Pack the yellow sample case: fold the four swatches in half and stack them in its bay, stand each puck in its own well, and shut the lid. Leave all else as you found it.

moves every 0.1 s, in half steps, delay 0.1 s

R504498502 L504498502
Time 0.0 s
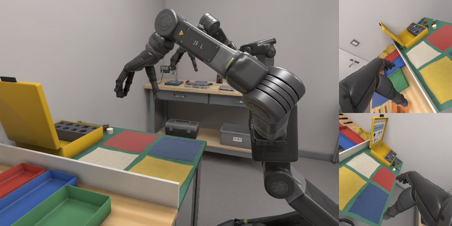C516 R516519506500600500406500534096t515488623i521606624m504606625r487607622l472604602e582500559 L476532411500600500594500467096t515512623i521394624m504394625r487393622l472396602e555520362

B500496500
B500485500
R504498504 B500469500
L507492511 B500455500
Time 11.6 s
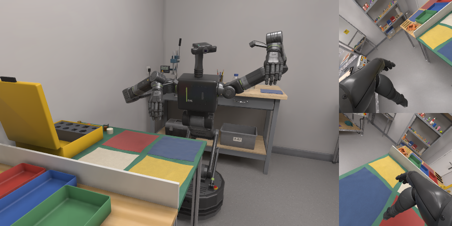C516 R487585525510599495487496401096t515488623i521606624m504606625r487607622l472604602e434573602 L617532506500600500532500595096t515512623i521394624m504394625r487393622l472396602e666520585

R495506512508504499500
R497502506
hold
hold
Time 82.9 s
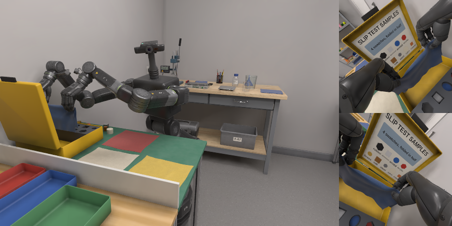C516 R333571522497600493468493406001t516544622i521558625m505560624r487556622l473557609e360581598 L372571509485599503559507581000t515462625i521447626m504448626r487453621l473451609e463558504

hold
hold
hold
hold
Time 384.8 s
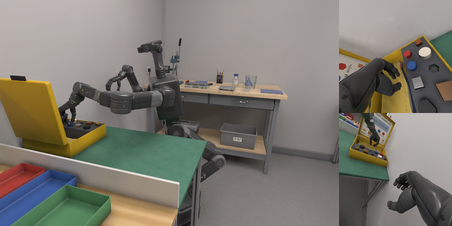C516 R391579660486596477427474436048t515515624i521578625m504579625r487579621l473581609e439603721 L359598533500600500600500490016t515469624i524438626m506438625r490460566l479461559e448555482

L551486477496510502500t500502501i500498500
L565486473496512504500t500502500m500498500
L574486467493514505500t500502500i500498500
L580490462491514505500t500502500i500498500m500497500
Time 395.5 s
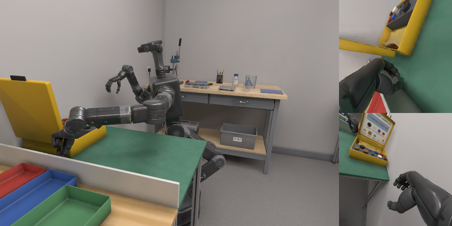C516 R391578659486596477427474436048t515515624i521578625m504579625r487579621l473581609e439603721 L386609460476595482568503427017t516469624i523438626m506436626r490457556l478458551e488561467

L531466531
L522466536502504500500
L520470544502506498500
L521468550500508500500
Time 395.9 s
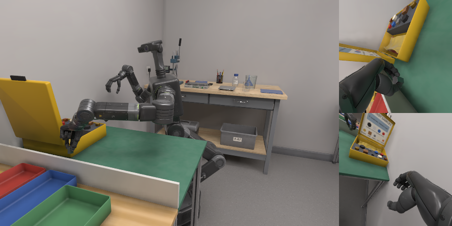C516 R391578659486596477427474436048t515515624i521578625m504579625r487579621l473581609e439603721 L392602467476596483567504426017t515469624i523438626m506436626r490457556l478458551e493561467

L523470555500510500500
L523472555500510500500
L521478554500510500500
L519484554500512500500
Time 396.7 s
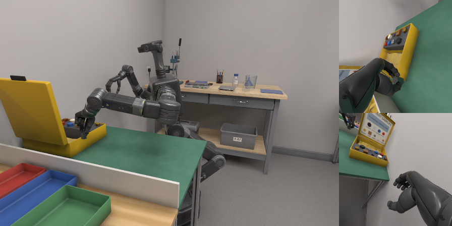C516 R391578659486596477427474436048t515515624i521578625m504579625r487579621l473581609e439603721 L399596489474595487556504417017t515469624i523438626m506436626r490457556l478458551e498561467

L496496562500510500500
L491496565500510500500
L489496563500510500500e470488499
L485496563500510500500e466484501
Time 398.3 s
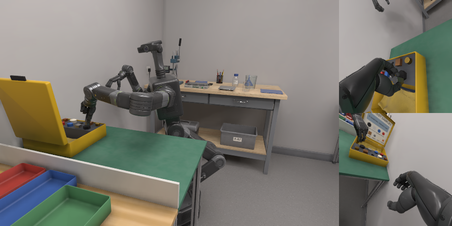C516 R391579659486596477427474436048t515515624i521578625m504579625r487579621l473581609e439603721 L384596537471595494529503404017t515469624i523438626m506436626r490457556l478458551e465554473

L473498545502510500500
L473500544502508500500
L474500542500508500500
L474500540500508502500
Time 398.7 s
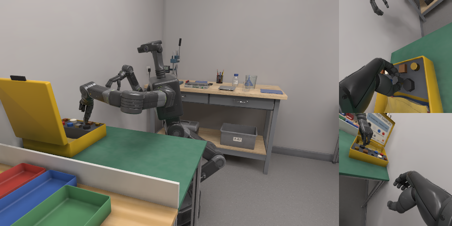C516 R391579660486596477427474436048t515515624i521578625m504579625r487579621l473581609e439603721 L378596546471596497522504403017t515470624i523438626m506436625r490457556l478458551e455553478

L474500536500506502500
L475502532500504500500e463494524
L475500530500502500500e465492525
L477500528500502502500e469496523
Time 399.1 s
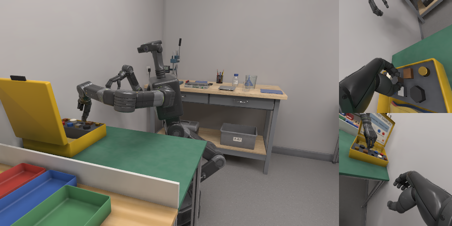C516 R391579660486596477427474436048t515515624i521578625m504579625r487579621l473581609e439603721 L372597553471596498518503402017t515470624i523438626m506436625r490457556l478458551e448553483

L479504526e472500521
L480506522
L480514520
L478514518
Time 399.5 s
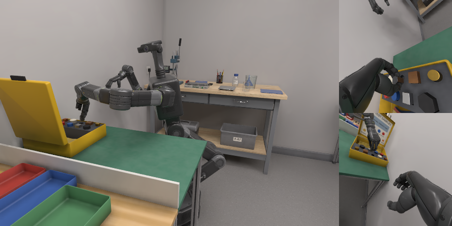C516 R391579660486596477427474436048t515515624i521578625m504579625r487579621l473581609e439603721 L367598558470595498518503402017t515470624i523438626m506436625r490457556l478458551e442553487

L482518516
L485516512
L491510507
hold
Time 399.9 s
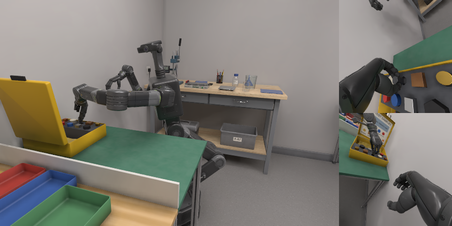C516 R390579660486596477427474436048t515515624i521578625m504579625r487579621l473581609e439603721 L363602562470595498518503402017t515470624i523438626m506436625r490457556l478458551e439555490

hold
L504496500
hold
L502496500500502498500
L502496498500506496500
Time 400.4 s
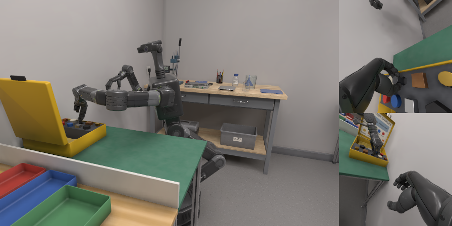C516 R391579660486596477427474436048t515515624i521578625m504579625r487579621l473581609e439603721 L363602562471596498517503402017t515470624i523438626m506436625r490457556l478458551e439555490

L504498496503510494500
L504498496503512494500
L504498496503512494500
L504498496503514492500
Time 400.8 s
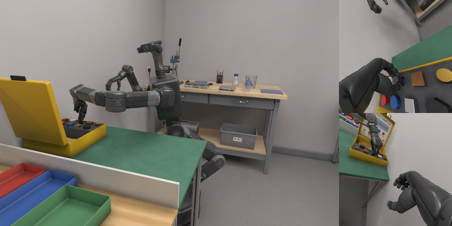C516 R391579660486596477427474436048t515515624i521578625m504579625r487579621l473581609e439603721 L364602562475597502510504401017t515470624i523438626m506436625r490457556l478458551e437557491

L504498496503514492500
L504496498503512494500
L504496498500508496500
hold
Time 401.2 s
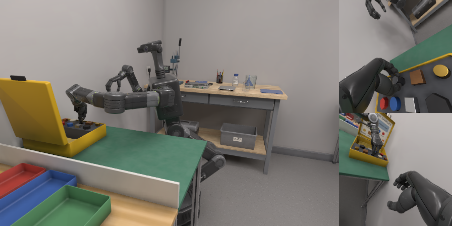C516 R390579660486596477427474436048t515515624i521578625m504579625r487579621l473581609e439603721 L364603562479598505502506400017t515470624i523438626m506436625r490457556l478458551e436559492

hold
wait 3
L502498496
hold
hold
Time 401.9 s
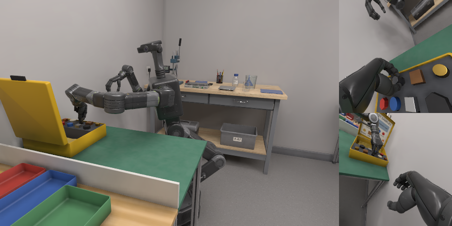C516 R391579660486596477427474436048t515515624i521578625m504579625r487579621l473581609e439603721 L364603561480598505501505400017t515470624i523438626m506436625r490457556l478458551e436559492

hold
L502500500
L504502500
L504504500
L502504498
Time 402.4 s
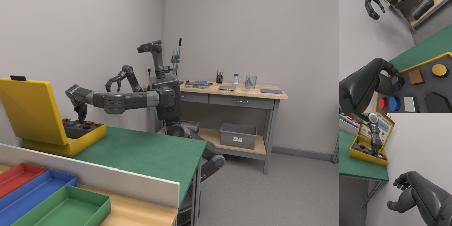C516 R391579660486596477427474436048t515515624i521578625m504579625r487579621l473581609e439603721 L365604561480598505501505400017t515470624i523438626m506436625r490457556l478458551e436559492

L502506498e502498500
L502508498
hold
L502504498
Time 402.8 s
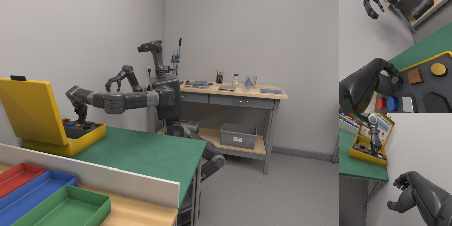C516 R391579660486596477427474436048t515515624i521578625m504579625r487579621l473581609e439603721 L365605561480598505501505400017t515470624i523438626m506436625r490457556l478458551e436559492

hold
hold
hold
L502500500
L502504500t501492498m500505498
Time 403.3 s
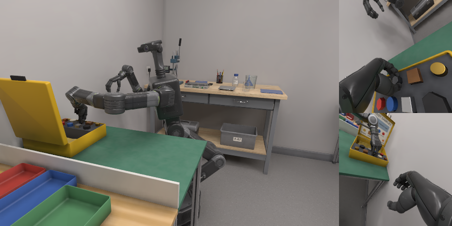C516 R391579660486596477427474436048t515515624i521578625m504579625r487579621l473581609e439603721 L364606561480598505501505400017t515470624i523438625m506436625r490457556l478458551e436559492

L502504500t500497499i500501499m500502499
Lt500501500i500499500m500499500
Lt500501500i500498500m500499500
L502498498t500502500i500498500m500498500
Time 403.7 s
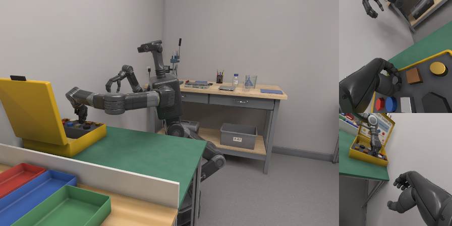C516 R391579660486596477427474436048t515515624i521578625m504579625r487579621l473581609e439603721 L364607561480598505501505400020t515471624i523438625m506435625r490457556l478458551e436560492

Lt500502500i500497500m500498500
Lt500505500i500493500m500494500r500501501l500501501
Lt500506500i500492500m500494500r500503503
Lm500496500r500500505l501502505
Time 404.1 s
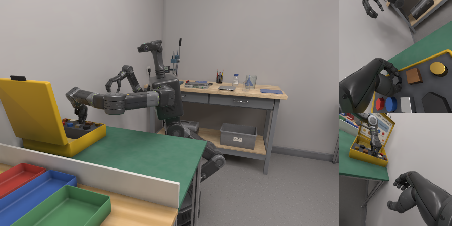C516 R391579660486596477427474436048t515515624i521578625m504579625r487579621l473581609e439603721 L364607561480598505501505400028t515474624i523432625m506431625r490458556l478459551e436560492

Lr500501504l501501504
Li501496500r500500507l501502504
Lr500501505l500501505
Li501496501r500500504
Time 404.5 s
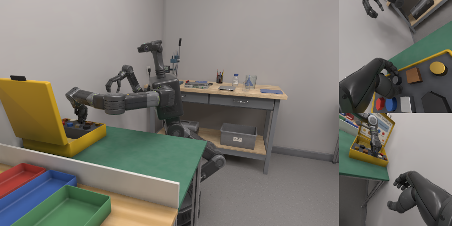C516 R391579660486596477427474436048t515515624i521578625m504579625r487579621l473581609e439603721 L364607561480598505502505400034t515478624i523430625m506428625r490460563l479461556e436560492

Lr500500502
hold
Li500496501
L502492500i500495501
L502478500
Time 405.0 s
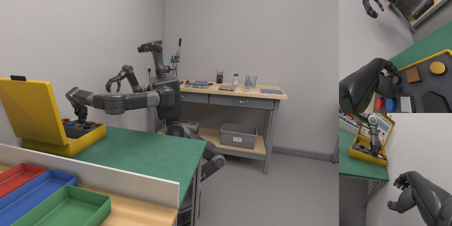C516 R391579660486596477427474436048t515515624i521578625m504579625r487579621l473581609e439603721 L364606561480598505501505400035t515478624i523429626m506428625r490460566l478461559e436560492

L502464500t500501500i501495500m500499500
L502458498i500499500
L507456495i500501499
L515458488i500502500e511478491
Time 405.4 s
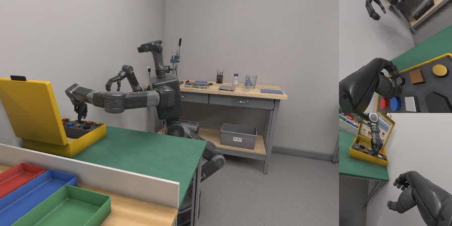C516 R391579660486596477427474436048t515515624i521578625m504579625r487579621l473581609e439603721 L365600561480598505501505400038t515479624i524425626m506427625r490460566l478461559e436557492

L524462478t500501500m500499500e520478482
L531466471
L534470467t500502500i500499500m500499500
L535476469i500499500
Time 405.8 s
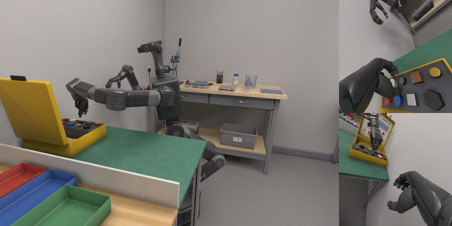C516 R391579660486596477427474436048t515515624i521578625m504579625r487579621l473581609e439603721 L369593557479598505502505400038t515479624i524426626m506426625r490460566l478461559e441553488

L529486477
hold
L504498496
hold
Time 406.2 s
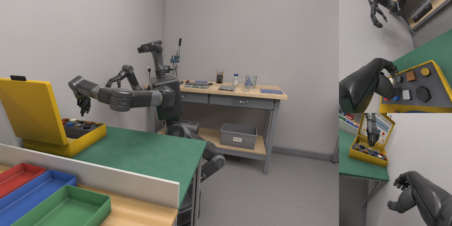C516 R391579660486596477427474436048t515515624i521578625m504579625r487579621l473581609e439603721 L374590553479598505502505400040t514481624i524426626m506426625r490460566l478461559e445553485

hold
R499502486498496504500t500502500i500498500m500498500r500499500l500499500 L505494494504496498500
R497508472495492506500t500503500m500497500r500497500l500497500 L509490491506492497500m500499500
R494514461493490507500t500505500m500499500 L509488487509490495500
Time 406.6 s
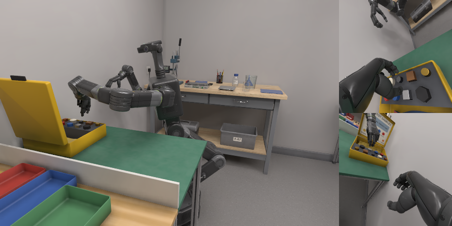C516 R390579658485596475429473435047t515516624i521578625m504578625r487578621l473580609e438605719 L374590552480598506503507400040t514481624i524426626m506426625r490460566l478461559e446554484

R494514457491490509500t500511499i500496500m500498500r500496500l500496500 L510488485509492493500
R495518453491490511500t500503500m500497500 L512488485509490493500
R493518451491490511500t500506499r500496500l500496500 L512486485509490493500t501501501i500499500m500499500
R491520449491488511500t500499500r500498500 L512486485509490493500
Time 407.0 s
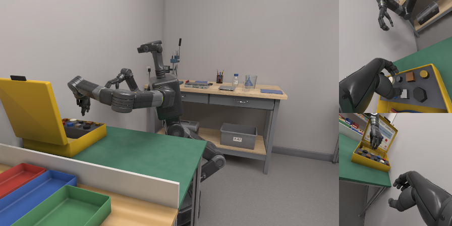C516 R388583647481593468437463432036t515523624i521573625m504574625r487574621l472576609e438612714 L376588549485598511512513402041t515481624i524425626m506425626r490460566l478461559e449554482

R489522447489488511500t500501500i500499500r500496500l500496500 L512486483511488491500t500501500
R490524445489488511500t501509498i500495499m500497499e503542456 L512486483511488491500
R490522443489488511500t500502500i500496500m500495500r500496500l500496500e501540454 L512484481511488493500
R488524440489488511500t500501501e503538454 L512484481511488493500
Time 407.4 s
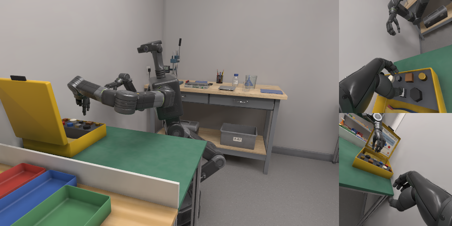C516 R386587637478589460445455430028t516528623i521571625m504572625r487570621l472572609e438620706 L378585547489598517519519404042t515482624i524425626m506424626r490460566l478461559e453555479

R486528438489488509500t499499502i500498501m500496501r500496500l500496500e505536454 L514486479511486491500t500501500i500499500m500499500
R486528436489488509500t499501501i500497501m500496500 L512484481511486491500
R488528436489488511500t500503500i500496500m500495500r500496500l500497500 L512484479513486491500
R488528436489488511500t500503499i500499499m500499499 L512484479513486489500
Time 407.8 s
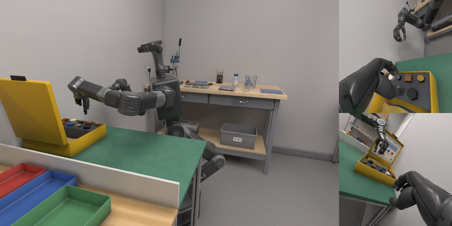C516 R382594622476583451456445429023t515528625i521567626m504566625r487565621l472568609e439627697 L381582542493597525531526409044t515483624i524424626m506423626r490460566l478461559e458556476

R486528438491490509500t501509498i500496499m500498499r500497500l500497500 L514484479513486489500t500501500i500499500
R486528438491490509500t500502500i500498500m500498500l500498500 L512484479513484489500
R486528438489490509500t500502501i500497501m500496501r500498500l500497500 L512484477513484489500m500499500
R486528440489492507500t499499501i500497501 L512484477513486489500e527498489
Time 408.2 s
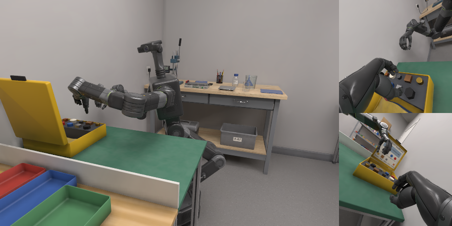C516 R379599610475579444464439430016t516533624i521564625m504564625r487563621l472565609e440632688 L383580538497594533542531415045t515483624i524423626m506423626r490460566l478461559e463557474

R486528440491492507500t500503499i500498500m500499500r500498500l500498500 L512484477513486489500t500501500i500499500
R488528440491492505500t501513496i500493498m500496498e505518452 L513484475513484489500
R488526444491494505500t500501500i500498500m500499500r500498500l500498500e507516452 L513484475513482489500t500501500m500499500
R488526444491494505500t500504499i500497499m500498499 L513484475513482489500
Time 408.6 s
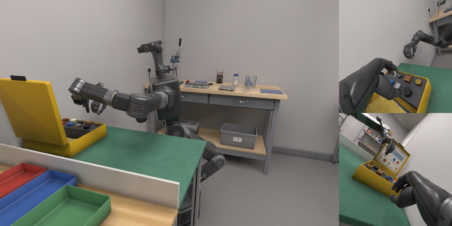C516 R376605597475574438470433432005t516539623i521559625m504560625r487561621l472563609e441636678 L385576533500591542553535423046t515484624i524422626m506423626r490460566l478461559e469557471

R487526448493494505500t499495502i500501501m500499501r500498500 L511484475513484489500t500501500i500499500m500499500
R489524451493496505500t499500500i500499500m500499500l500499500 L511484475515484489500
R489522455494496503500t501506498i500496499m500498499 L511484473515484489500t500502500i500499500m500499500
R490522457494496503500t500499500i500499500m500499500 L511484473515482488500
